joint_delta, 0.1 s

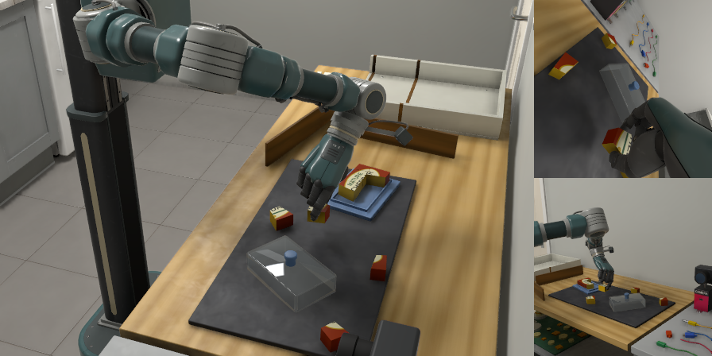R joints 100 31 -120 87 -89 104 -36, 514 -211 71, -24 3 -97, -11 -99 0, 16, tips 15 26 124, 16 70 125, 6 44 68, -9 40 60, -21 40 54. Torso joints 661. Base. Camera 756 -1197 758, -28 80 -52, 94 33 0

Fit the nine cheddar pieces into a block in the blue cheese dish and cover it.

R484422523417528524509485t501510498i501490498m500500498r500501497l500501498 B500500500
